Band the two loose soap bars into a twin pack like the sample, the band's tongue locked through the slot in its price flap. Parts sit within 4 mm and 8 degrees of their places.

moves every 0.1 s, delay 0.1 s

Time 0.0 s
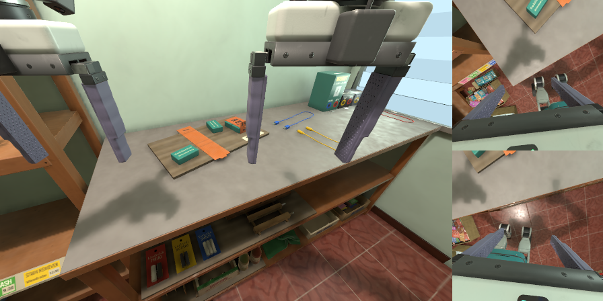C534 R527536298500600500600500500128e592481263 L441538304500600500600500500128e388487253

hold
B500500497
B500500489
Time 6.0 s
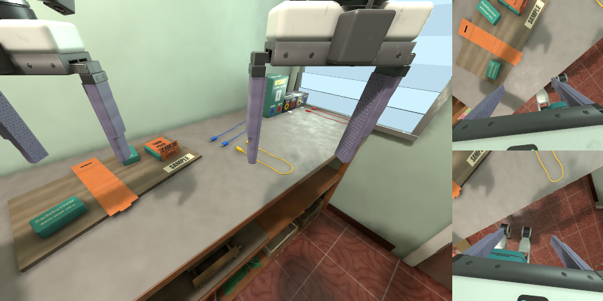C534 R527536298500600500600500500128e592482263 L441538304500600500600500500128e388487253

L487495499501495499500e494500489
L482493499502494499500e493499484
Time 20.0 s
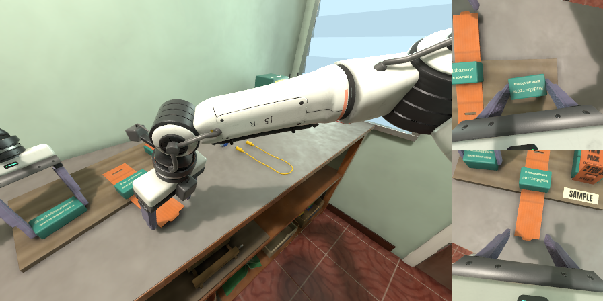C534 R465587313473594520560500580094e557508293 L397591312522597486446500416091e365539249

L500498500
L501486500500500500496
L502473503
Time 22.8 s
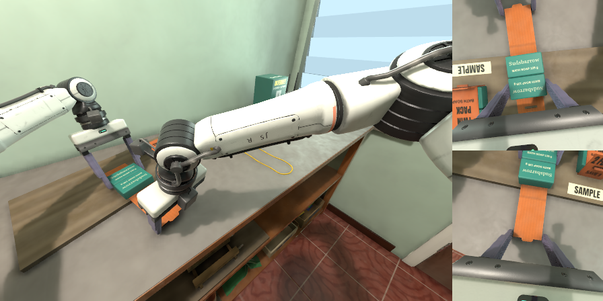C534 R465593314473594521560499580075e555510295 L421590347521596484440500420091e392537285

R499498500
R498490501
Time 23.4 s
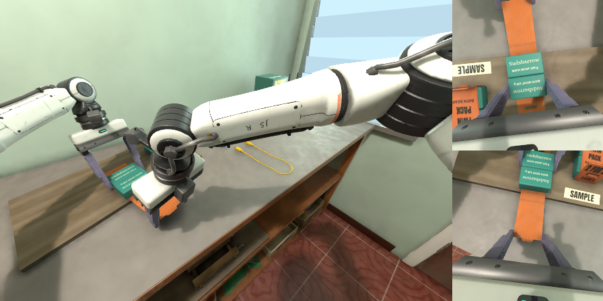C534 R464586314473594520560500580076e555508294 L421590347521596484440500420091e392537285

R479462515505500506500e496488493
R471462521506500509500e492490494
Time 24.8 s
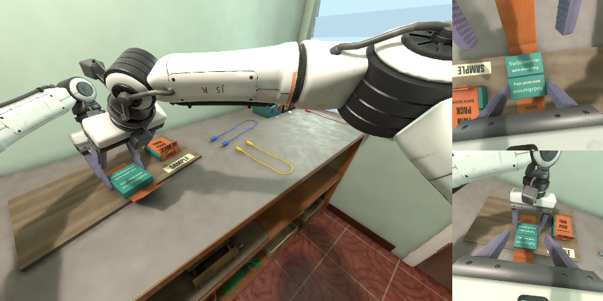C534 R436560335447574540560500580094e545506292 L421590347521596484440500420091e392537285

R542518471e541487496
R540529472498500498500e534495497
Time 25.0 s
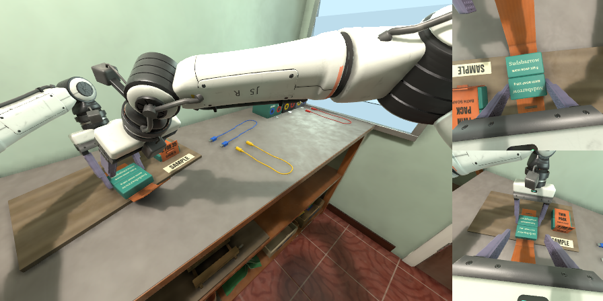C534 R444561328446574541560500580094e555502291 L421590347521596484440500420091e392537285

R536537475497500497460
R527537481497500496460
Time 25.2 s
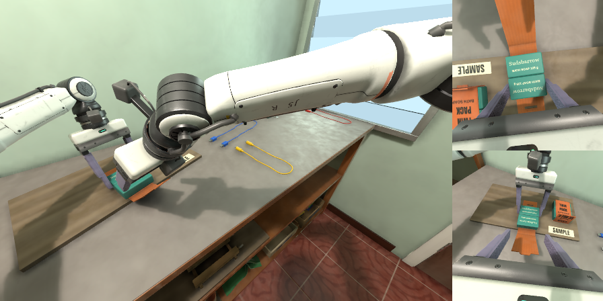C534 R453567322447574540560500580094e562501290 L421590347521596484440500420091e392537285

R518533487496500495460
R509520494497500496460
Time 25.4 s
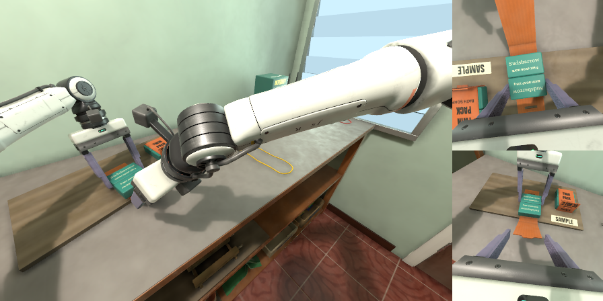C534 R459574317448576539560500580092e566502290 L421590347521596484440500420091e392537285

R503507499499500498470
hold
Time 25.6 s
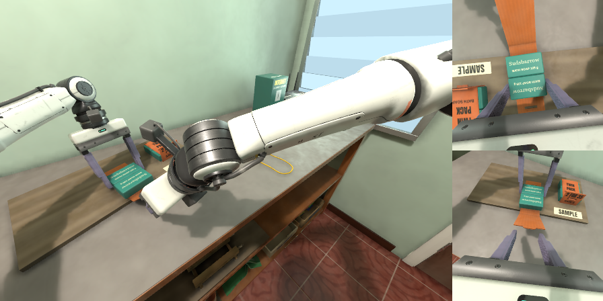C534 R462579316450578537560500580054e567503291 L421590347521596484440500420091e392537285

hold
hold
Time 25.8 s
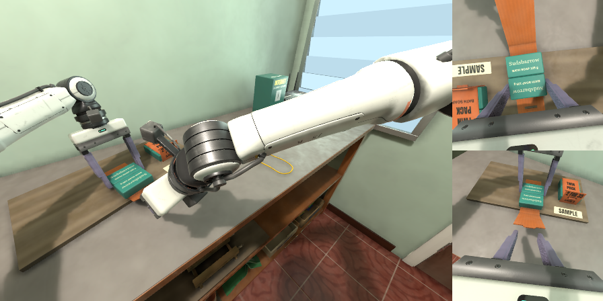C534 R462579316451579537560500580054e567503291 L421590347521596484440500420091e392537285

hold
hold
R491508506
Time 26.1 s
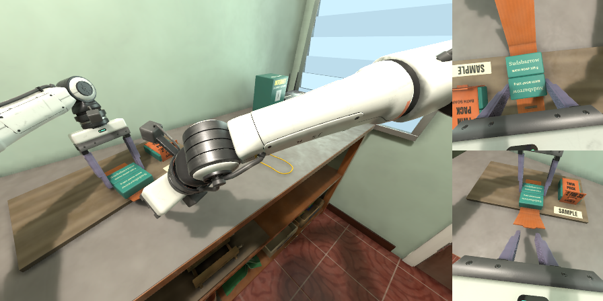C534 R462579316451579537560500580040e566503291 L421590347521596484440500420091e392537285

R482516512
R475520517
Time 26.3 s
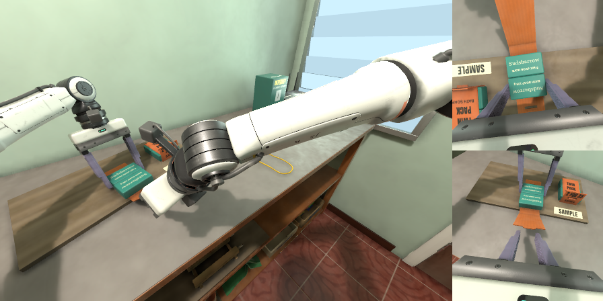C534 R460581317451579537560500580040e565504292 L421590347521596484440500420091e392537285

R472518520
R472513520
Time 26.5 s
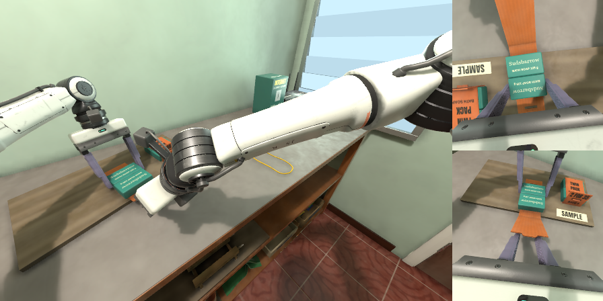C534 R455585320451579537560500580040e559508294 L421590347521596484440500420091e392537285

R475507518
R481500514
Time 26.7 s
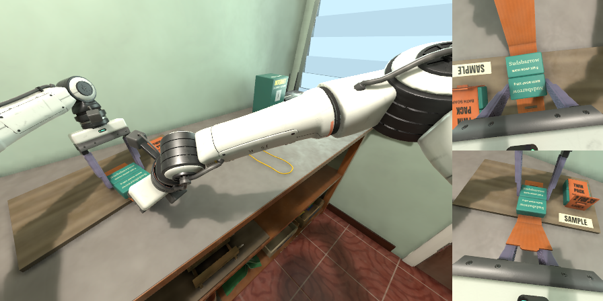C534 R449588325451579537560500580040e553511295 L421590347521596484440500420091e392537285

R486494511
R489492509
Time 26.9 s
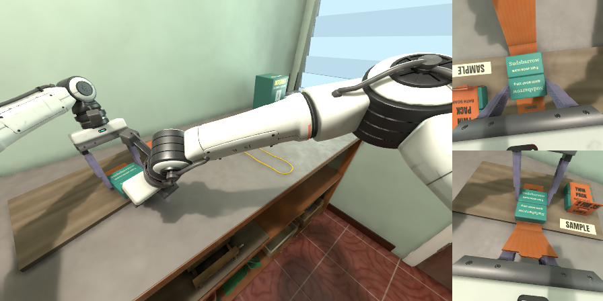C534 R445588328451579537560500580040e549513295 L421590347521596484440500420091e392537285

R489492507
R490493507
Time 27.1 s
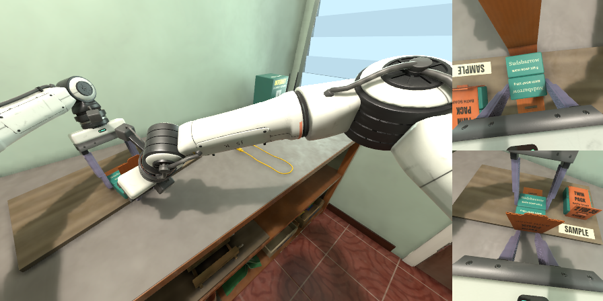C534 R442586330451579537560500580040e547514295 L421590347521596484440500420091e392537285

R490495507
R491495507
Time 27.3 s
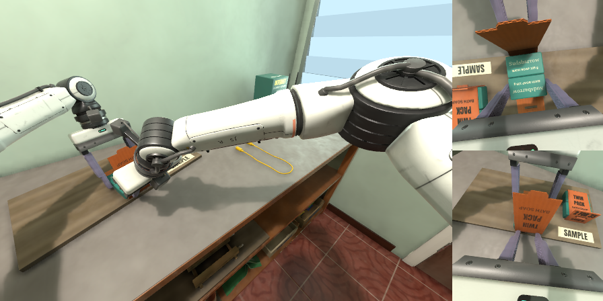C534 R440585331451579537560500580040e545514295 L421590347521596484440500420091e392537285

R492495506
R492494506
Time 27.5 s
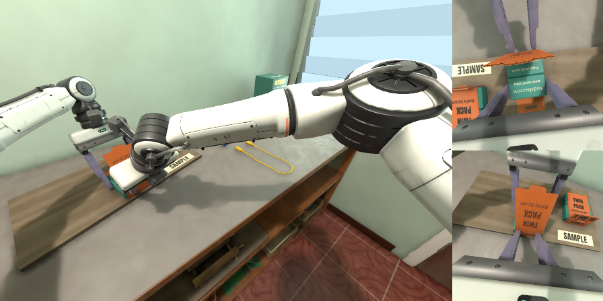C534 R438584333451579537560500580040e544515295 L421590347521596484440500420091e392537285

R492494507
R489493509
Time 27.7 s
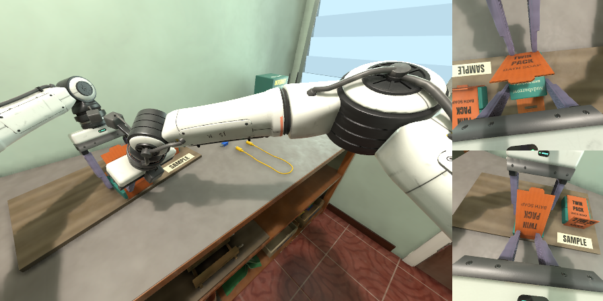C534 R437582334451579537560500580040e542515294 L421590347521596484440500420091e392537285

R487493509
R489497508
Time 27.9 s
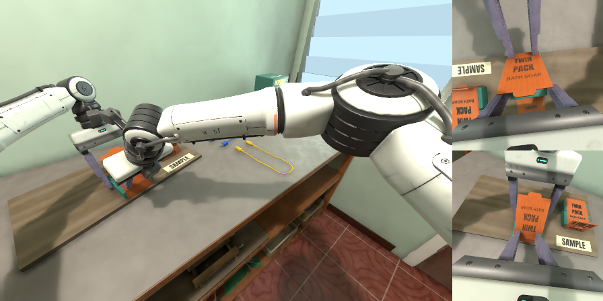C534 R435581336451579537560500580040e540516294 L421590347521596484440500420091e392537285

R492504506
R494507505
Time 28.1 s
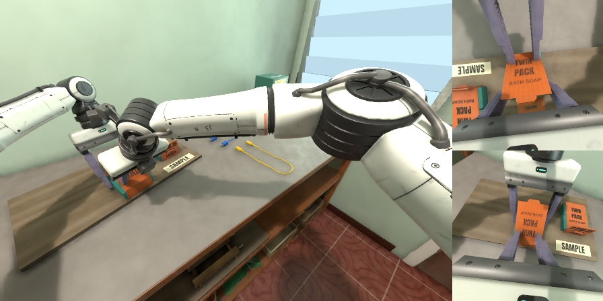C534 R432580337451579537560500580040e537517294 L421590347521596484440500420091e392537285

R496508504
R499507502
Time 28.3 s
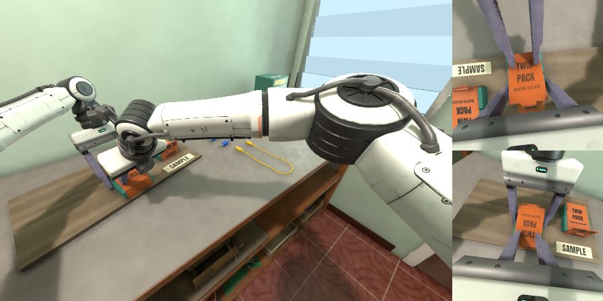C534 R431581338451579537560500580040e536518294 L421590347521596484440500420091e392537285

R501506501
hold
